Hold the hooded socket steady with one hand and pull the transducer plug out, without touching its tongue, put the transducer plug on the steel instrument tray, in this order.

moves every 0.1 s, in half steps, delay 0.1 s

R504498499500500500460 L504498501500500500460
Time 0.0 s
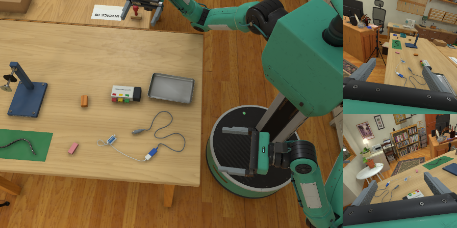C562 R473693450467516407407512535110e546756521 L540693328404521518518499598110e640756286

R500504490502500498460 L501498506500498498460
R495514475507498495460 L495496517501496494460
R488528455514496490466 L488494530500494488466
R485540438521494488500 L482494541499492482500
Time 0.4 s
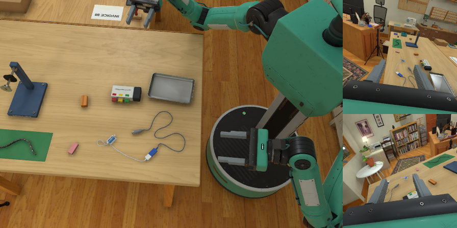C562 R472696444469522407407513534044e544754522 L539693331404525516515498599045e634754287

R486548424525494484500 L477500549500488480500
R489554415530496483500 L474506552500486478500
R495558407532496482500 L472514552500484476500
R501556407534498482500e436410504 L470520551500482476500e419458530
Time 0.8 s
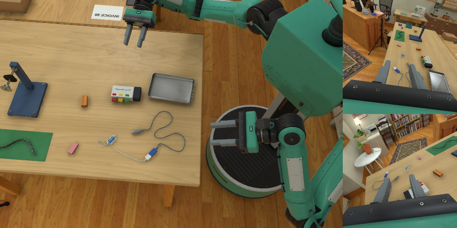C562 R468708427477544413408518534044e535739526 L533694342409541506505496600044e615746292

R505552409534500484500e431418487 L469528547500482478500e436448515
R509546418533502486500e431454457 L470532541500482480500e451440499
R513542419531502485500e429490424 L471536535499482482500e460436495
R516540412533502486500e428508397 L467542535497482481500e460436499
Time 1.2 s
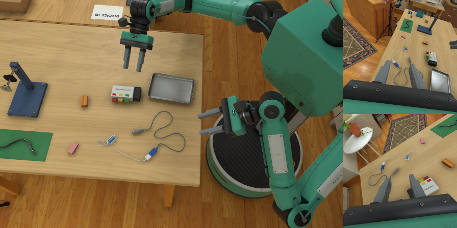C562 R469719409483566427410520539044e520729518 L525701351416554494491497600044e603734293

R518540406535504486500e429512381 L464550532497480481500e458438506
R520536404535506486500 L462554530499478482500e459442511
R520532402535506486500 L463558526499476484500e461444515
R522528402535506486500 L461560523498474487500e462446519
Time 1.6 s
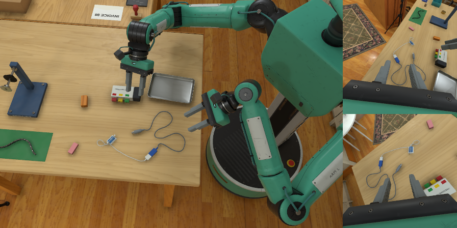C562 R472728389489584447414519547044e506730491 L516713358426564480474501597044e594721295

R520528402535508486500 L460564517498474489500e463450526
R521526400535510488500e469476362 L461564513498474489500e465454526
R519526400535510488500e470450374 L460566509499474492500e466458528
R516526401533510488500e475428383 L461566503499472496500e468462529
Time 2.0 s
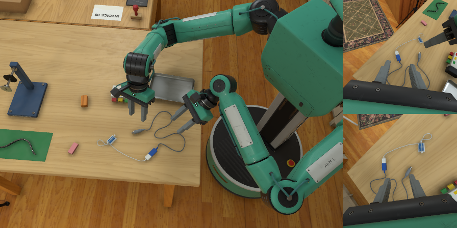C562 R476734367496596471419514557044e499724463 L507728361437569465455505589044e587711301

R514528403533510486500e486428379 L462568497498472500500e469466533
R513532407533510486500e497430375 L463566491500474502500e474470532
R512538415533508486500e509438376 L464564485499474504500e478474532
R511546431531506487500e522462382 L467560480501474506500e480478531
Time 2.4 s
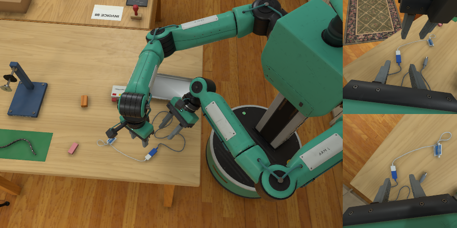C562 R478742348506600496425507565044e498710437 L498742359445568452438505578044e581704308

R513552450527504489500e529486400 L473554481501478508500e485492526
R515554474522502490500e523494429 L479546482501484508500e490496521
R514548492516502493500e516496458 L486536485501488508500e491496515
R511534504511500496500 L492520488501492506500
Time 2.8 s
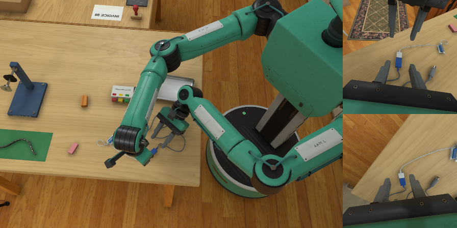C562 R480753341513598513427501568044e502707422 L493753355448565445428501569044e578702313

R509522506 L497512493499496504500
L500504498500498502500
R504500501500500500500
L502498498
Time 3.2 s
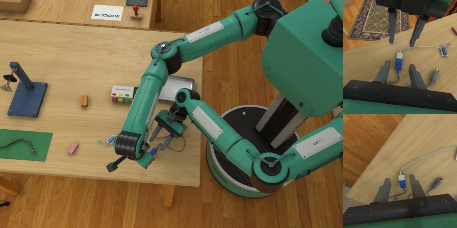C562 R481756342514598515426500567044e502708422 L492755354448564443426500567044e578702313

L502498498
hold
hold
R504498501 L504496501
L504494501
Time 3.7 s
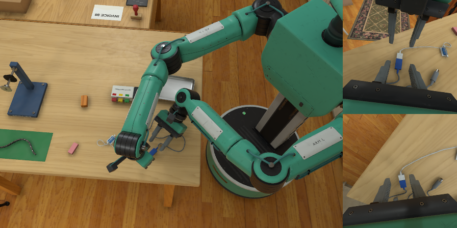C562 R481756342514598515426500567044e502708422 L492755354448564443426500568044e578702313

R504496501
hold
L504498499
hold
R506504503 L499508494
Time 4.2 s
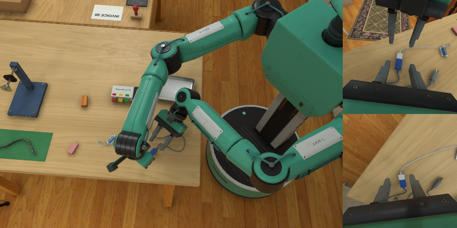C562 R481756342514598515426500568044e502708422 L492754354448564443426500568044e578702313

R509514508 L492520488
R510520512 L487530483
R512522514 L487532481
R510516512 L492526486502498500500
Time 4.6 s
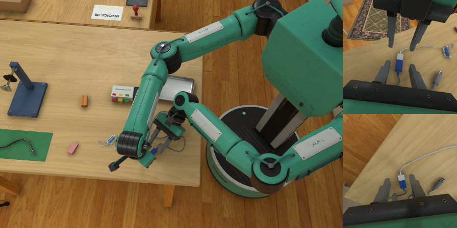C562 R482759343514598515426500567044e502710425 L490759351448564443426500567044e578705313

R507508507 L496514491
R506502503 L499504496500500500500
R504500501
hold
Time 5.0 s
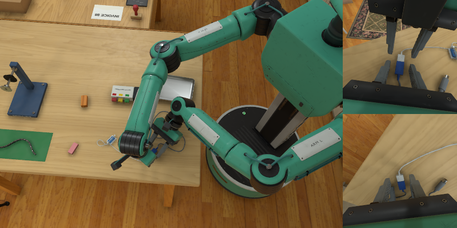C562 R483761345514598515426500567044e501711426 L488762349449564443426500567044e578707313

hold
R506508503500502500500 L502498500500500500460
R508516503 L500498500500500500460
R505518505 L500498500500500500460
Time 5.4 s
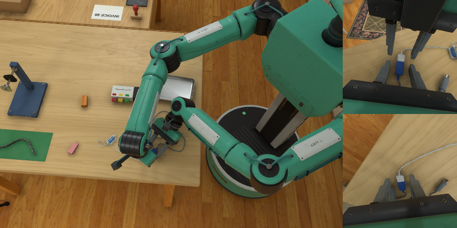C562 R484763345514598515427500568044e501713426 L488762349449564443426500567021e578707314

R504512503 L502498498500500500479
hold
hold
hold
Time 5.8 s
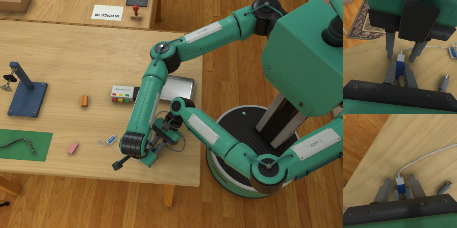C562 R484765346514598515427500568044e502714427 L488762349449565443426500567018e578707314

hold
R502498500502500500460
R502498500502500500460
R504498499500500500464
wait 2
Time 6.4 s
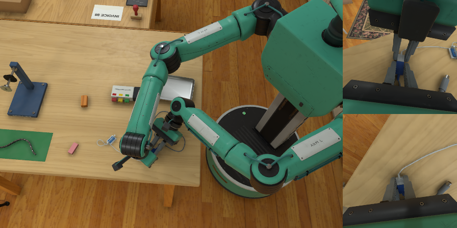C562 R484765346514598516427500568017e502713426 L488762349449565443426500567018e578707314

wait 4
R500498498
R499498496
R495498493
R494498489
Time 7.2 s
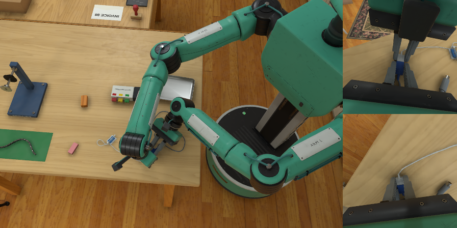C562 R483765345515598516427500568017e502713425 L488762349449564443426500567018e578707314

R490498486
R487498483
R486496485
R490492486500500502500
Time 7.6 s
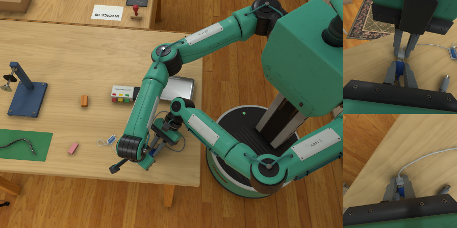C562 R481765342515598516427500568017e503712421 L488762349449564443426500567018e578707314

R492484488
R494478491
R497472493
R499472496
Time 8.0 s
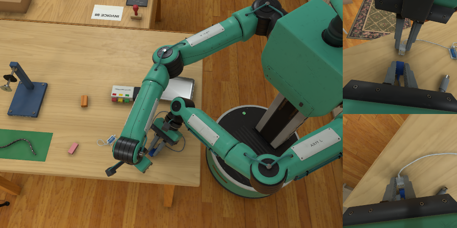C562 R479762340514598516427500568018e504709418 L488762349449565443426500567018e578707314

R500480498
hold
L502498500
hold
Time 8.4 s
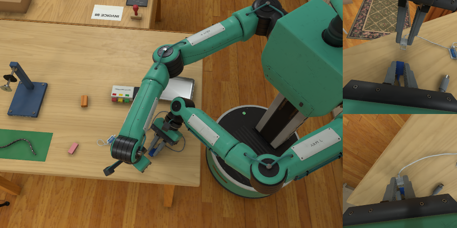C562 R478759339514598516427500568017e504708418 L488762349449564443426500567018e578707314

L502498500500500500538
R499496508
R493494517
R487490528500498500500
R481486539500496500500 L504494501
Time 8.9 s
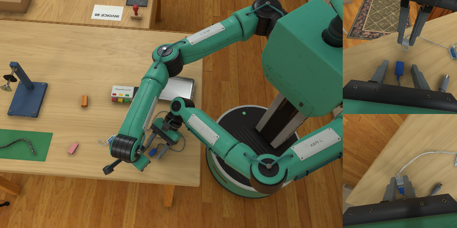C562 R477759342514598516427500568017e503708421 L488762349449565443426500567056e578707314

R473482558500496500500 L509484506
R470480576500496500500 L518470513
R475478591500494500500e473482582 L529456520
R485478601500492500500e474476599 L539446521
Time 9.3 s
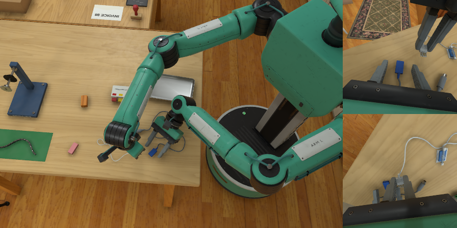C562 R471755355513598516425500566017e497706436 L490758351449564443426500567056e578704313

R503480606500494500500e476470605 L549440521e503460486
R521486606500494498500e484480607 L556438518e505438485
R538490601500494498500 L556444515e505440485
R551494597502494498500 L553452512e506446489
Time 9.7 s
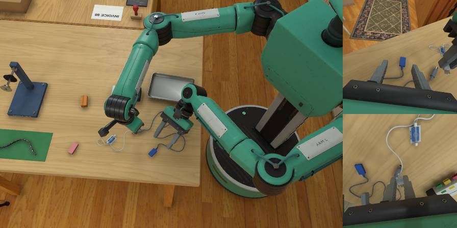C562 R472752377512598516421500562017e494702460 L500746356448564443426500567056e579693310

R558498592502494498500 L541464510e502448498
R563498589500494498500 L528474505e502460500
R564502591500492498500 L516488503
R560500591500492498500
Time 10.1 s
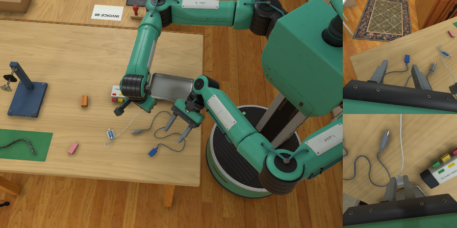C562 R484752397511598516418500558017e496702481 L508740358449564443426500567056e580685309

R556508592502494498500
R548514592502494498500
R537518584
R527520572500496500500
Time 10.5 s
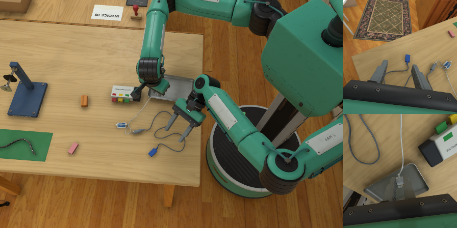C562 R494754416511598518416500554017e502702500 L508740358449565443426500567056e580685309

R518516554500496500500
R512512535
R507504518
hold
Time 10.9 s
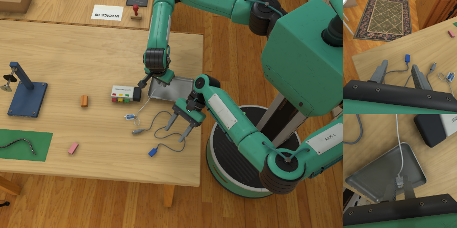C562 R497758427511598518415500552017e506702509 L508740358449565443426500567056e580685309

hold
hold
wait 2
L504500499
hold
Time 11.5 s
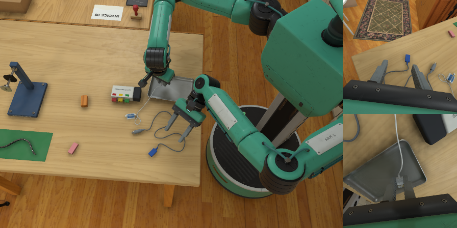C562 R497758427511598518415500552017e506702509 L508740358449565443426500567056e580685309

hold
hold
R502510498500498500500
R502520498e497500493
R500524500
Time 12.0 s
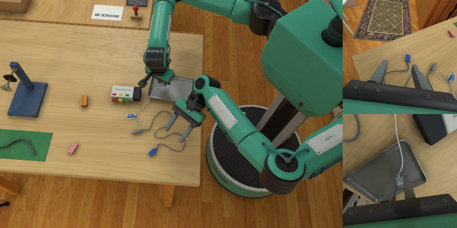C562 R497759427511598518414500551017e506702508 L508740357449565443426500567056e580685309

R500520500
R502516498
R502508498
R502502498
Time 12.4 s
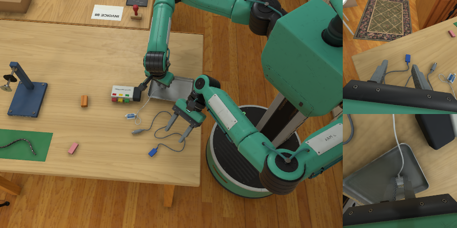C562 R497764427511598518414500551017e506703508 L508740357449565443426500567056e580685309

hold
hold
R504498501500500500529
hold
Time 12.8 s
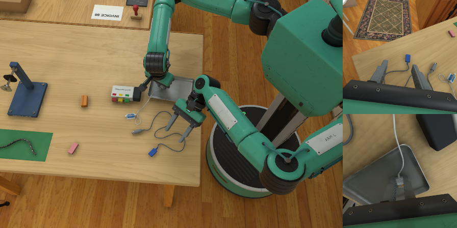C562 R497764427511598518414500551021e506703508 L508740357449565443426500567056e580685309

R502496500
hold
hold
R502496498
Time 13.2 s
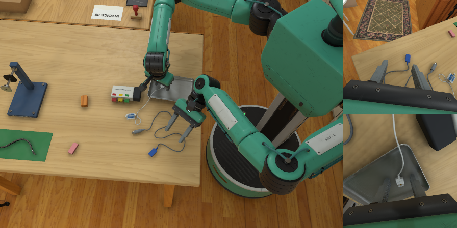C562 R497764427511598518414500551046e506703508 L508740357449565443426500567056e580685309

R502492498
R504480499
R504466501
R504446501
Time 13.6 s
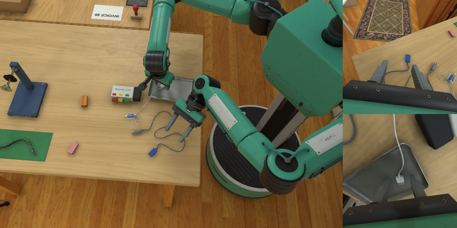C562 R497760427511598518414500551046e506702508 L508740357449565443426500567056e580685309

R502432500
R502428500
R502434500
R504448501
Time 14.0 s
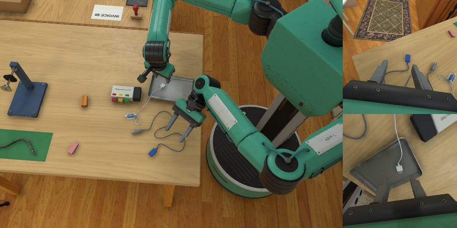C562 R497746427511598518414500551046e506698508 L508740357449565443426500567056e580685309

R502462498
R502480500
hold
hold
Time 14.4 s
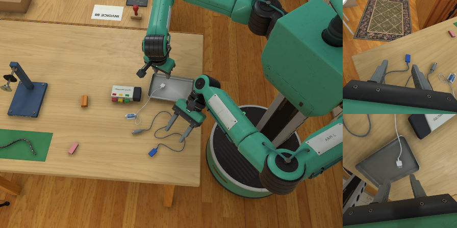C562 R497742427511598518414501551046e506697508 L508740357449565443426500567056e580685309

hold
hold
hold
hold
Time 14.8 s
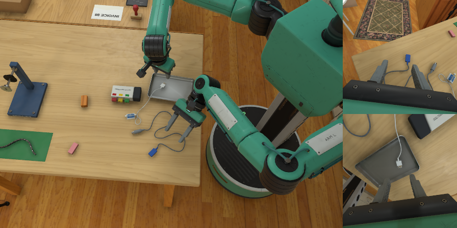C562 R497742427511598518414501551046e506697508 L508740357449565443426500567056e580685309

hold
hold
hold
hold
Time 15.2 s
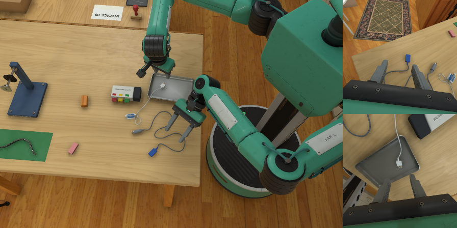C562 R497742427511598518414501551046e506697508 L508740357449565443426500567056e580685309

done
